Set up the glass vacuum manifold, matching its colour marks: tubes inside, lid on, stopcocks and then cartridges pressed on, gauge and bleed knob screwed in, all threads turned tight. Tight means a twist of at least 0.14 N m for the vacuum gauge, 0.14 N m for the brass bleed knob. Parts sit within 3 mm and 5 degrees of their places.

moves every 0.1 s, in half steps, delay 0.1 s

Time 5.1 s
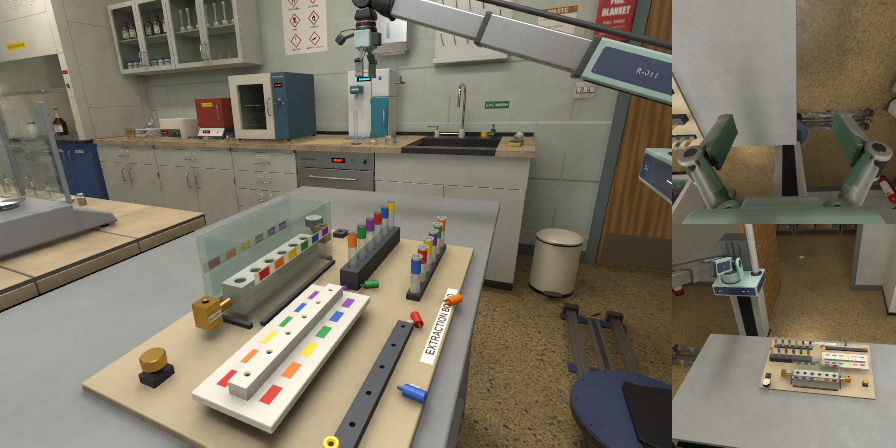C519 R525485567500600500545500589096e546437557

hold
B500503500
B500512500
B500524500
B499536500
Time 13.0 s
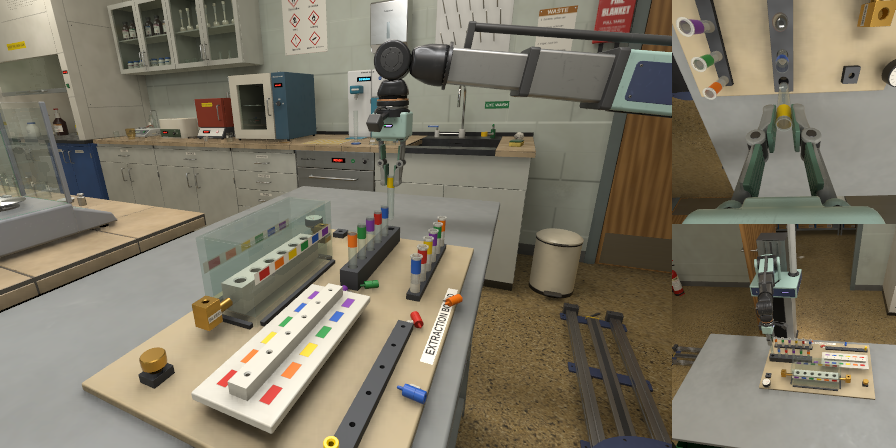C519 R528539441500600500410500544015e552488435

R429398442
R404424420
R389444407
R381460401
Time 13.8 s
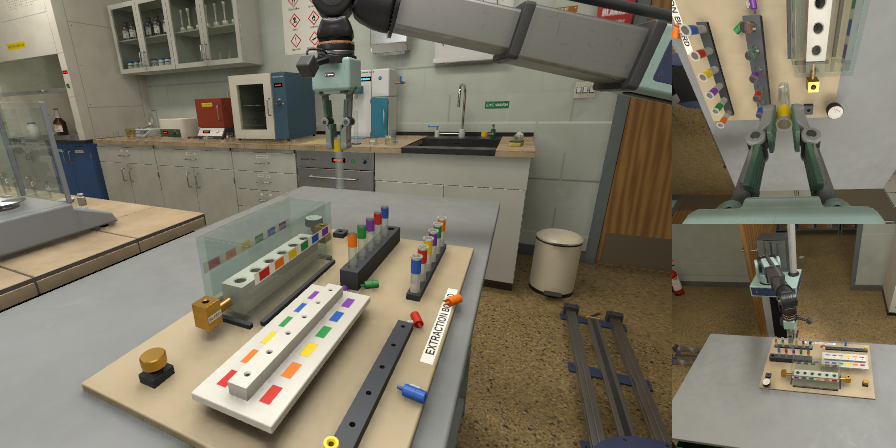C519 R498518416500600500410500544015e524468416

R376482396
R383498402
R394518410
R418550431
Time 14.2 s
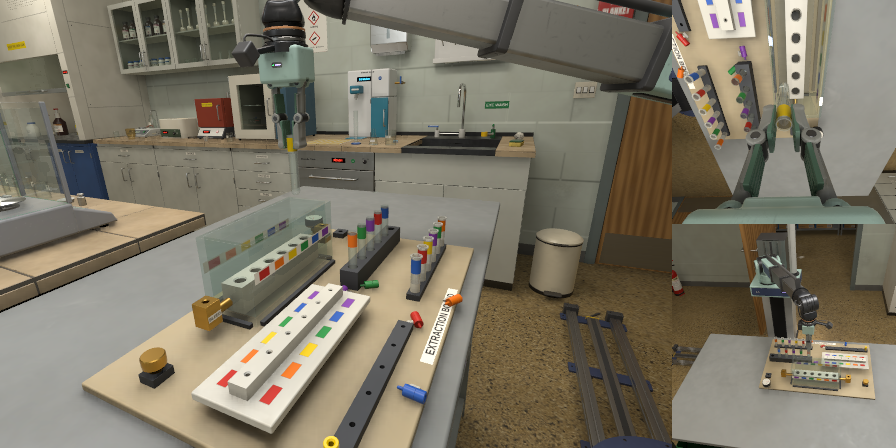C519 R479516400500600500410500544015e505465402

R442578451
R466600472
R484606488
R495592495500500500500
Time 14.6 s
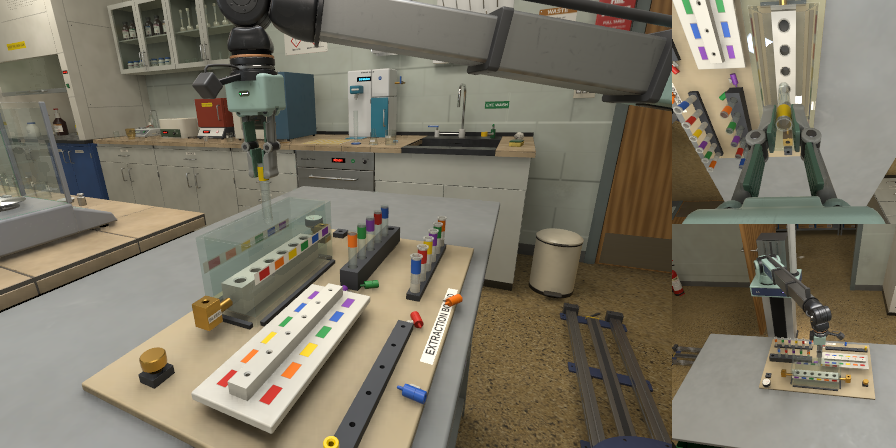C519 R470528393500600500410500544015e495473394

R500568500
R500538500
hold
hold
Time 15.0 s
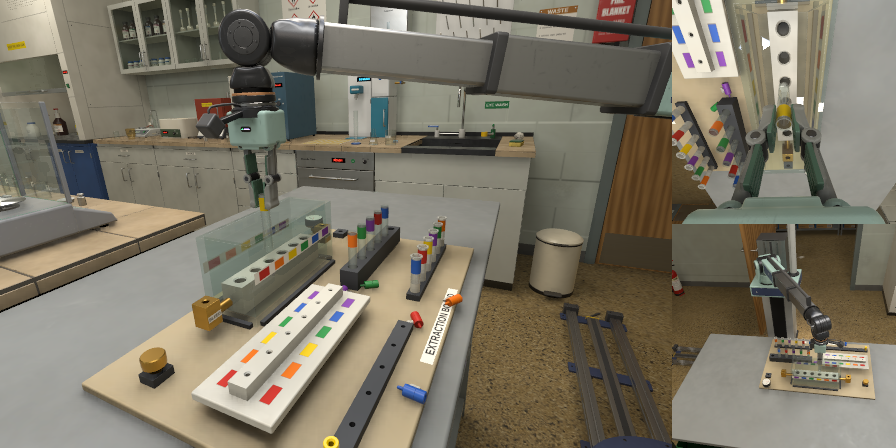C519 R469538392500600500410500544015e494484393

R500502500
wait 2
R498508501
R497516503
R497534503
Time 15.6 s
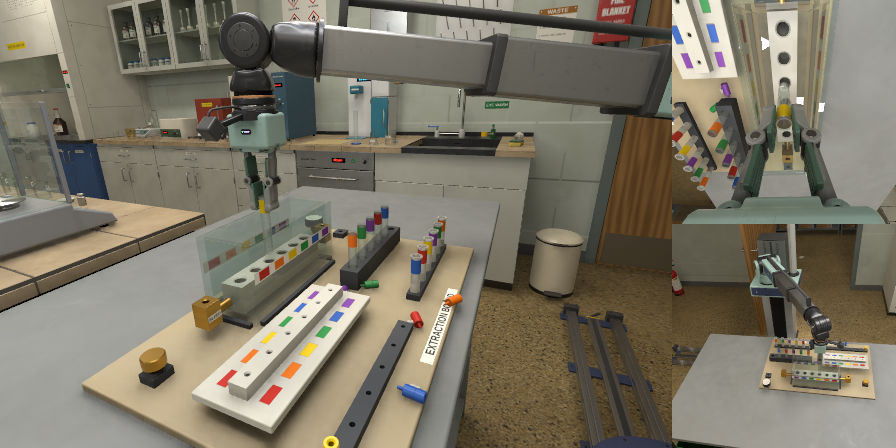C519 R469539392500600500410500544015e494485393

R498548501
R500558500
R500562500
R500552500
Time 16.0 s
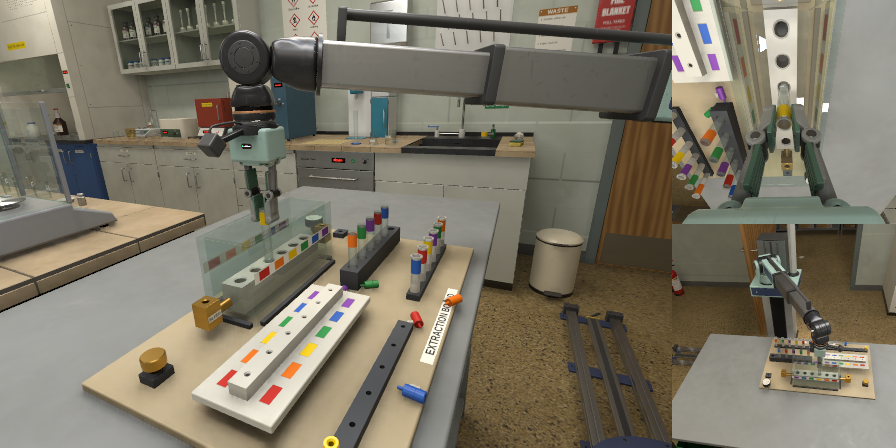C519 R469545393500600500410500544015e494491394

R500538500
R500522500
hold
hold
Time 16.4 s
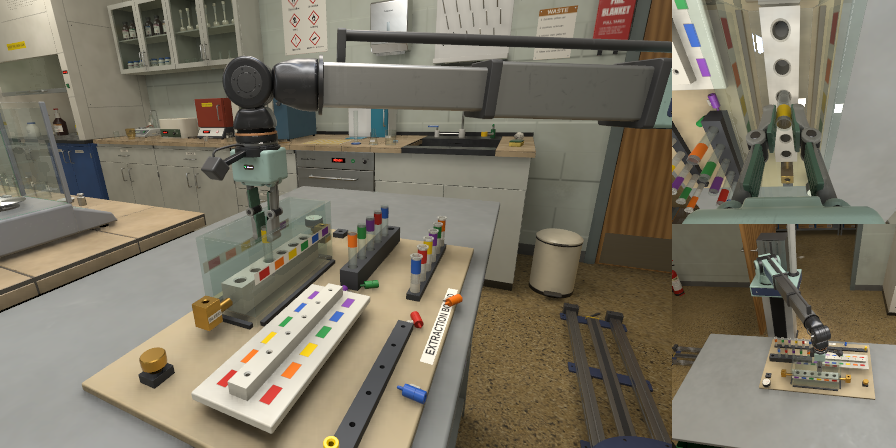C519 R469552393500600500410500544015e494497394

hold
hold
R500502500500500500513
hold
hold
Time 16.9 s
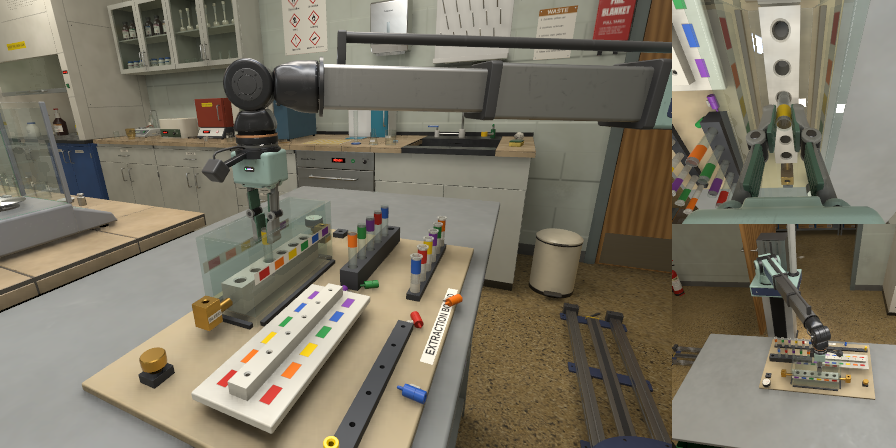C519 R469553393500600500410500544015e494497394

hold
R500498500
R500484500
R500466500
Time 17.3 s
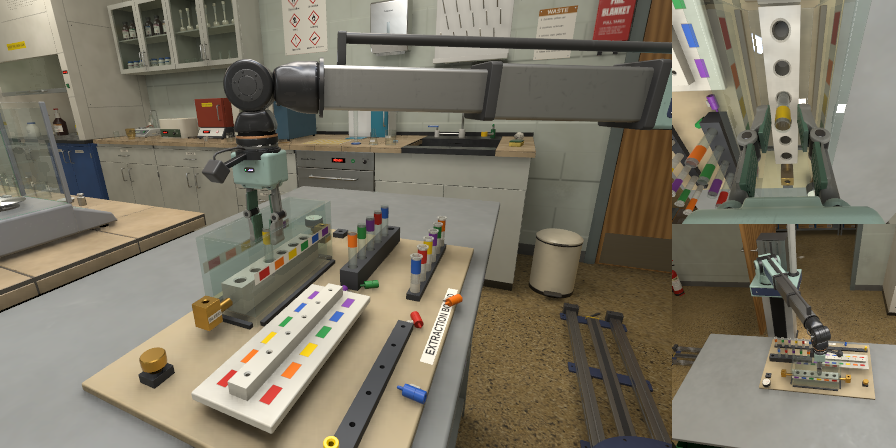C519 R469553393500600500410500544028e494497394

R500436500
R502416501
R515414502
R536428503500500500506
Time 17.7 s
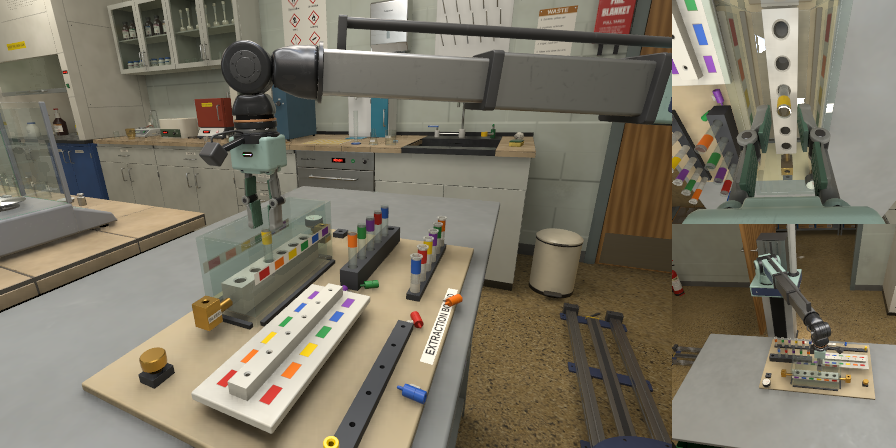C519 R469545393500600500410500544028e494490394

R571458502
R604488504
R632512505
R644528506
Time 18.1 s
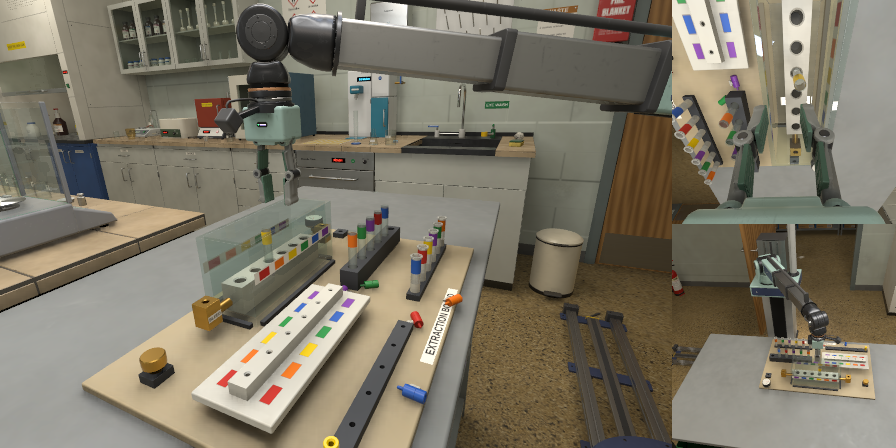C519 R478537393500600500410500544034e502483394

R636538506
R616546507499500498500
R580548504
R546546502
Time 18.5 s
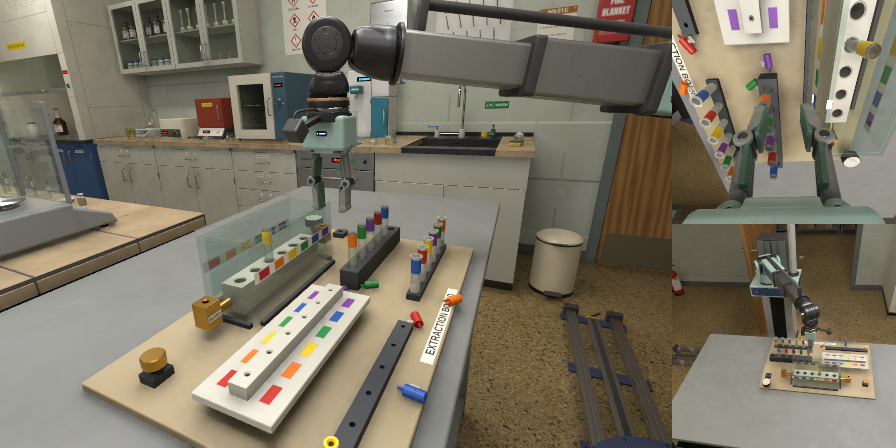C519 R499541394500600500410500544034e524488395

R521542501
R508544500
R502546501
R502546499
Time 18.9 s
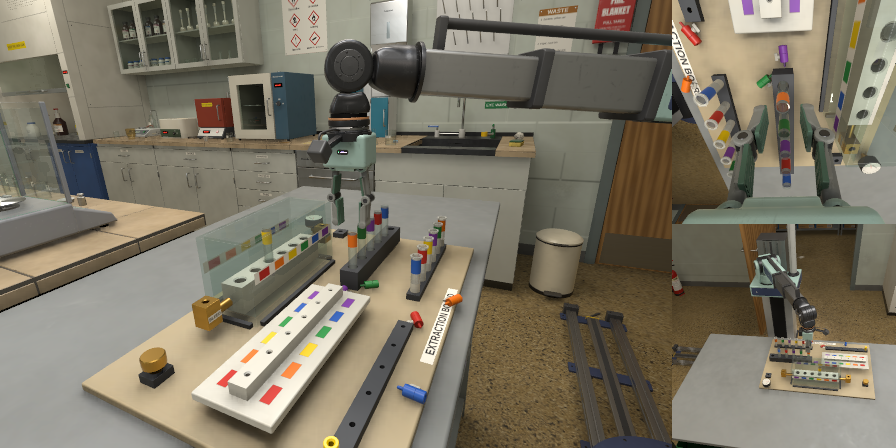C519 R504549394500600500410500544034e529494395

R500538500
R500530500500500500478
hold
hold
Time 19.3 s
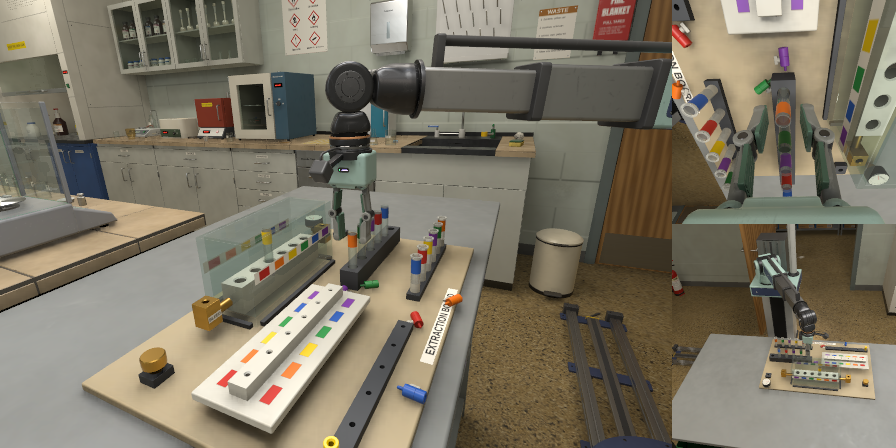C519 R505555394501600500410501544034e529499395

hold
hold
hold
hold
R500500500500500500496
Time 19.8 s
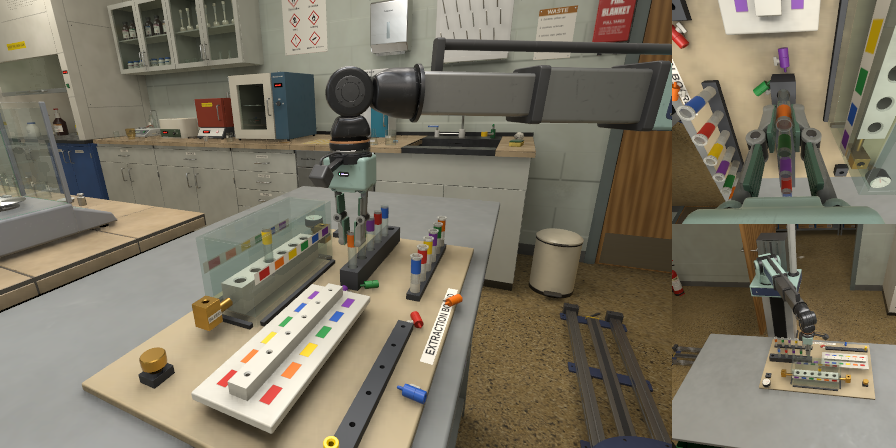C519 R505556395501600500410501544015e529500396

hold
hold
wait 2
R500486500
R500466500
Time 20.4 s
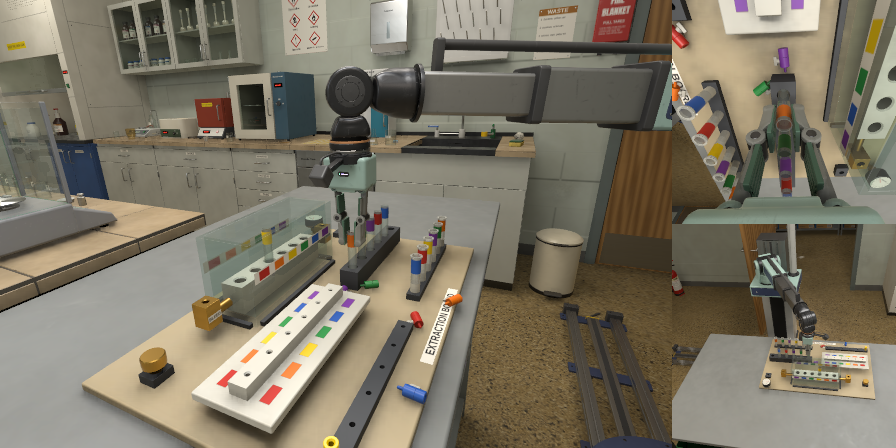C519 R505556395501600500410501544015e529500396

R500428500
R500394500
R491368498
R480356495
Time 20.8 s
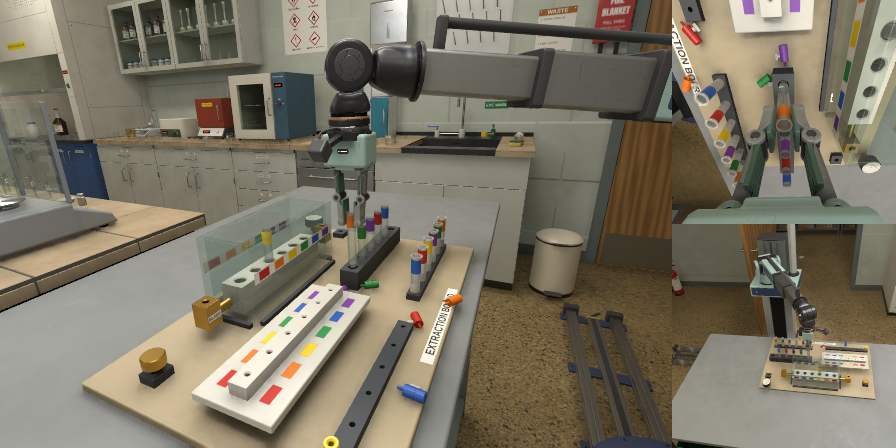C519 R504545395500600500410500544015e529493396

R458362488
R435378482
R405410475
R380444469
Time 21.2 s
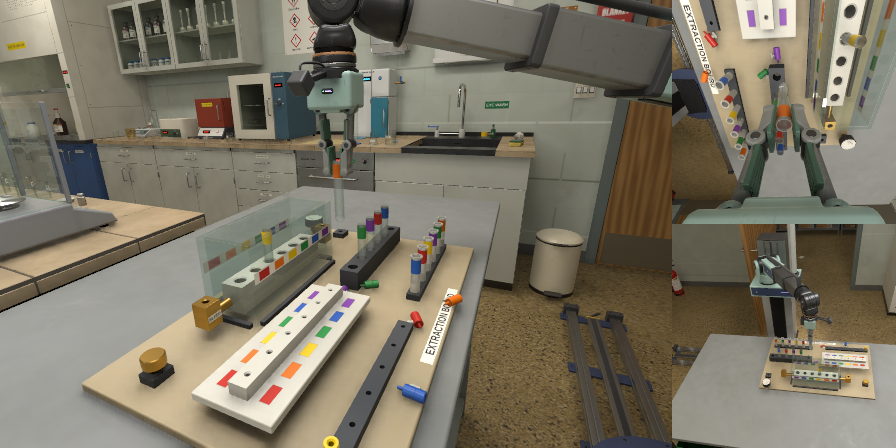C519 R498524393500600500410500544015e524474394

R363480466
R356512463501500502500
R369542466
R390564473
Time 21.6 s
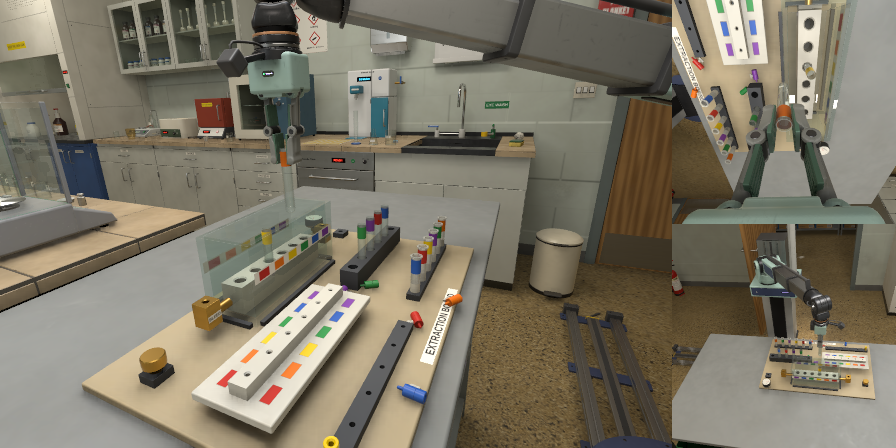C519 R477521387501600500410501544015e504468390

R425582482
R458592490
R482580494
R493562498
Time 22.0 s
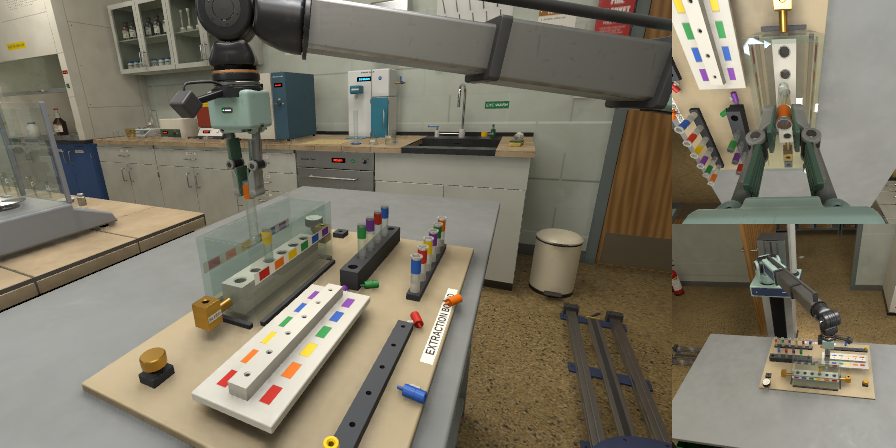C519 R465533384500600500410500544015e490478386

R498536499
hold
hold
hold
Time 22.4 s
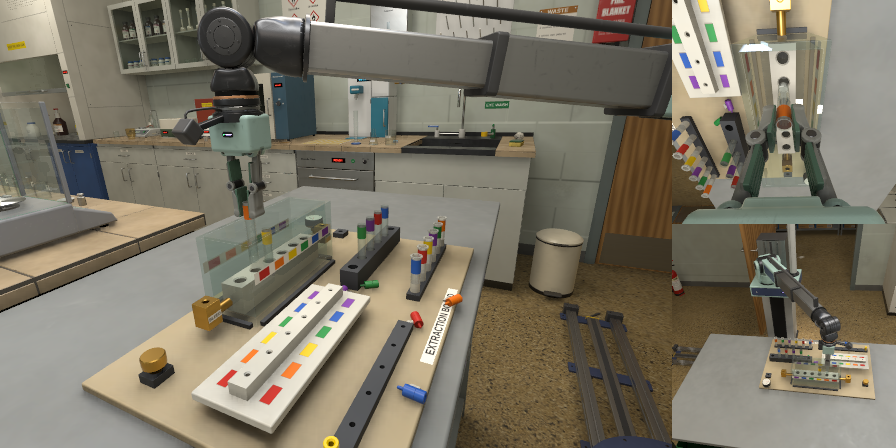C519 R465539384500600500410500544015e490485386

hold
R500508500
R500516500
R500534500
R500548500
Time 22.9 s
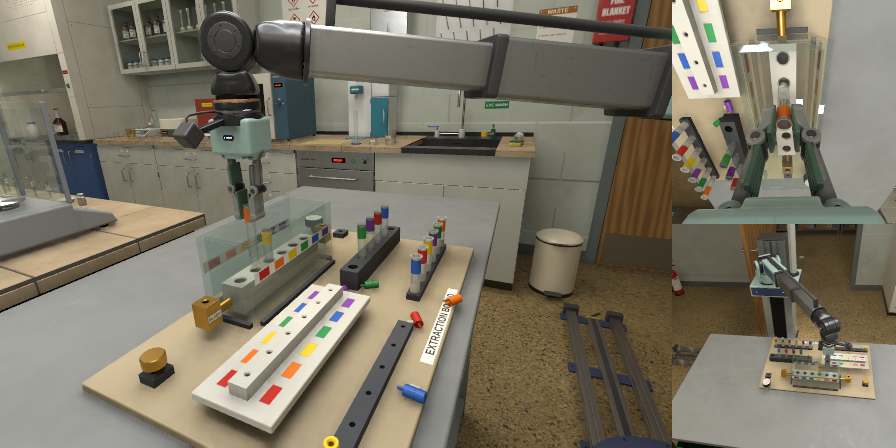C519 R465541384500600500410500544015e490486386

R500558500
R500562500
R500552500
R500538500
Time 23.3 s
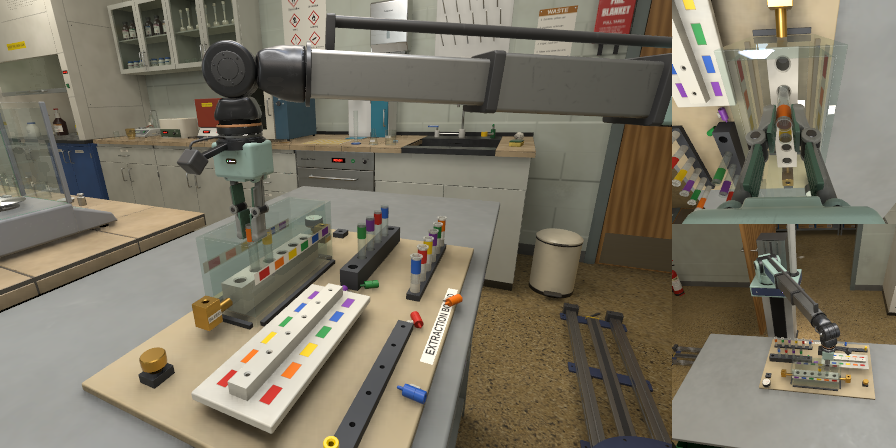C519 R465549384500600500410500544015e490493386

R500524500
hold
hold
hold
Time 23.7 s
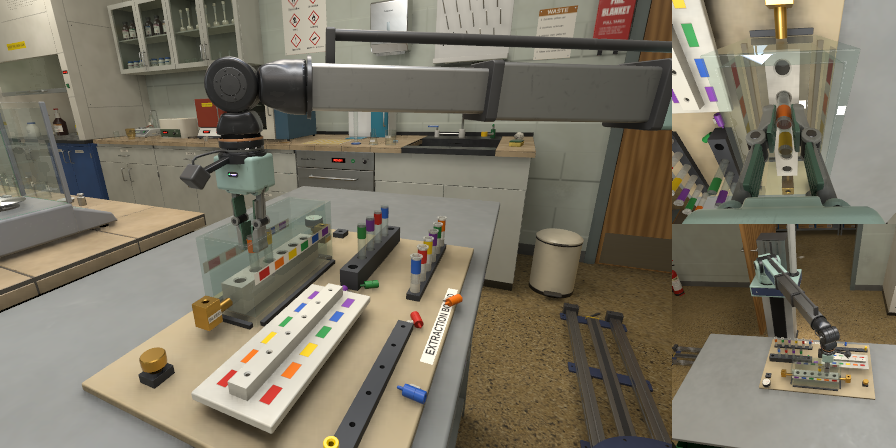C519 R465553384500600500410500544015e490497386

R500502500500500500513
hold
hold
hold
R500490500
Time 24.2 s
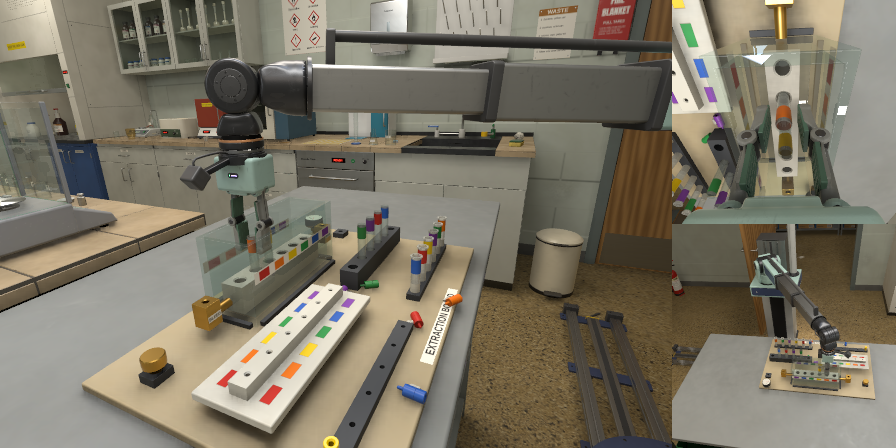C519 R465553384500600500410500544028e490498386

R500476500
R500452500
R500422500
R507410504500500500506
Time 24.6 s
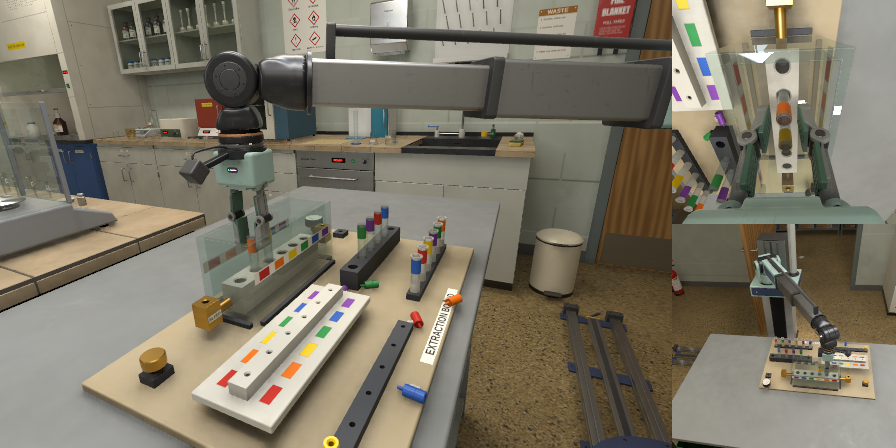C519 R465550384500600500410500544028e490495386

R521414509
R549440520
R581468534
R610494548499500498500
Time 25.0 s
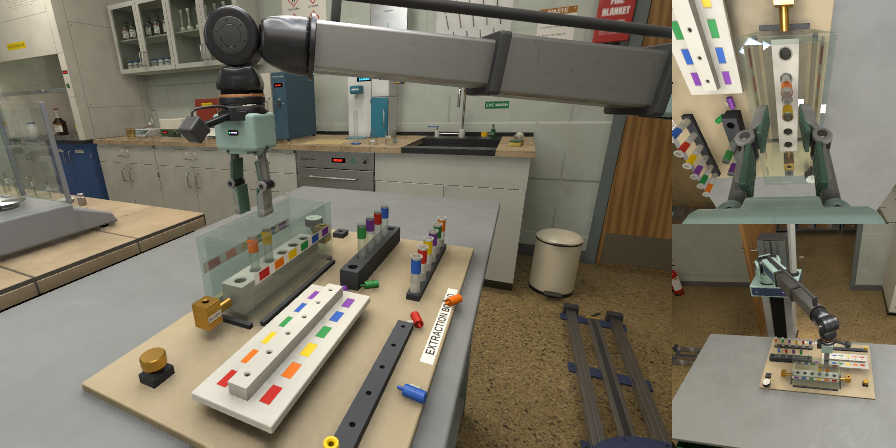C519 R468537385499600500410499544035e493484387

R631512557
R640520560
R645526563
R638530561
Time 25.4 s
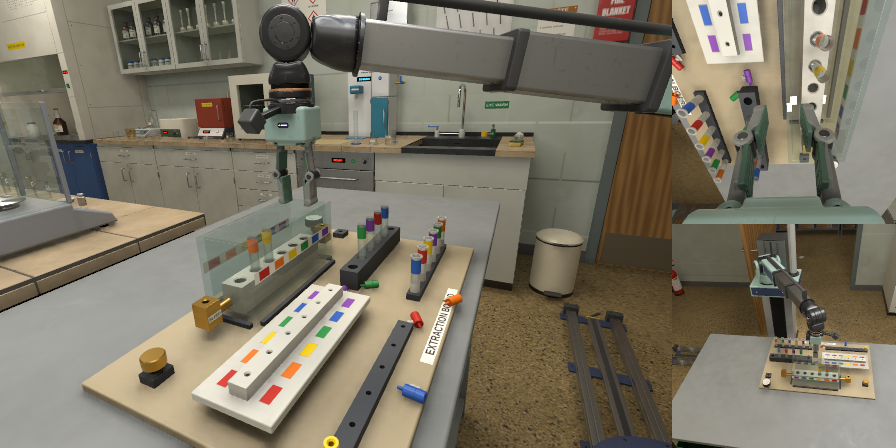C519 R486537393500600500410500544034e511484394

R621538553
R593542538
R559544526
R530542513
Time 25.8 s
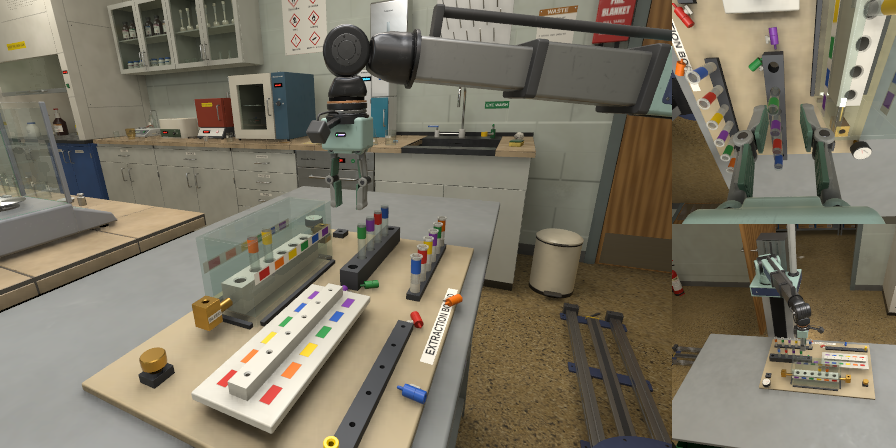C519 R505543402500600500410500544034e530489402

R512542505
R504544501
R502546501
R500544500
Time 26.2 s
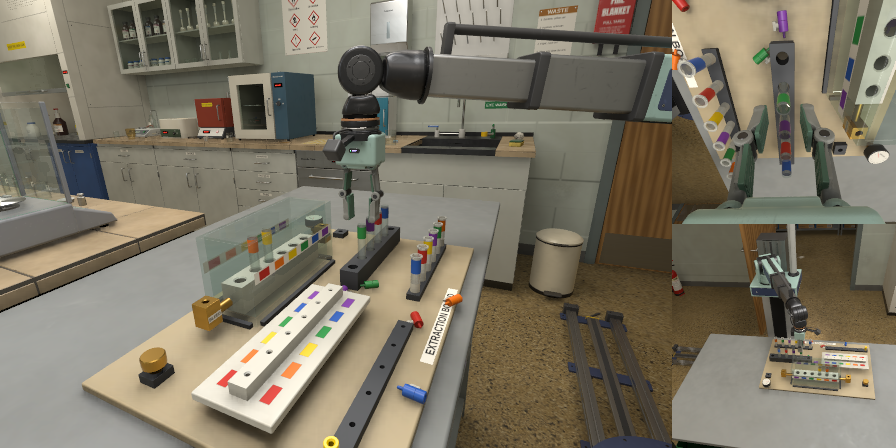C519 R509549404500600500410500544034e534495404

R500534500
R500524500500500500478
hold
hold
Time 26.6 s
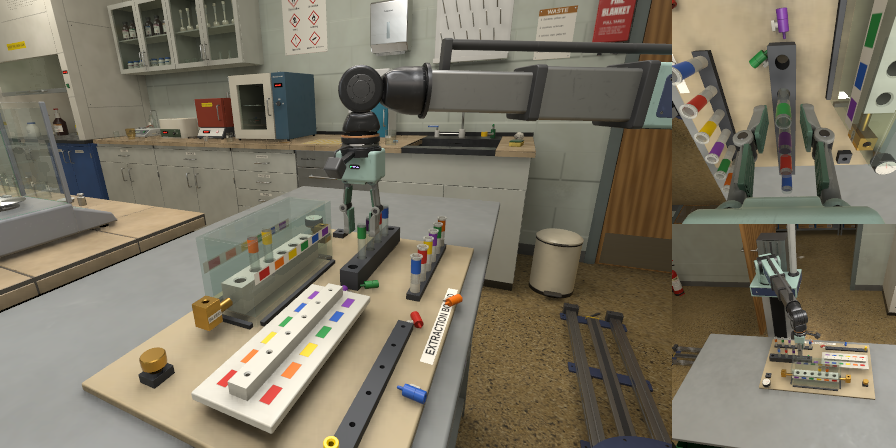C519 R509555404500600500410500544034e534500404

hold
hold
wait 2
R500500500500500500496
hold
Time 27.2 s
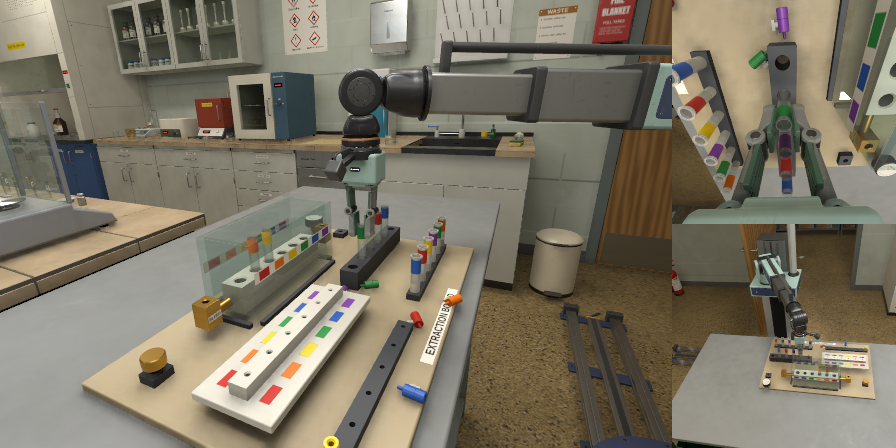C519 R509556404500600500410500544015e534500404

hold
hold
hold
R500484500
R498464501
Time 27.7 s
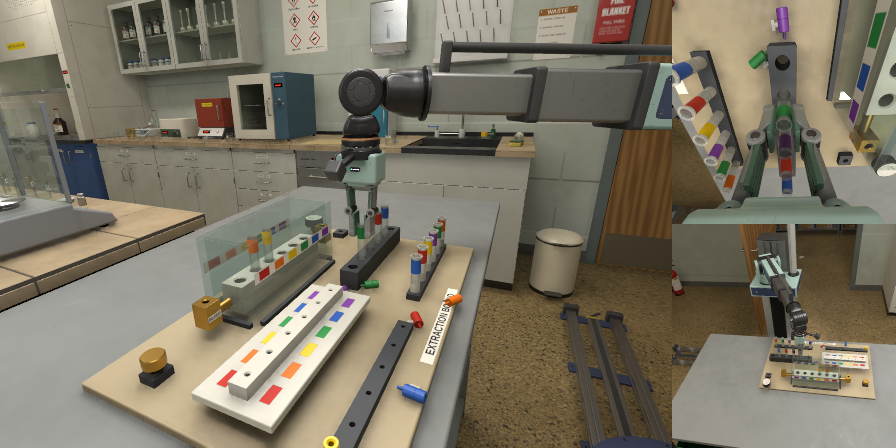C519 R509556404500600500410500544015e534500404

R498426501
R500394500
R500366500
R498354501
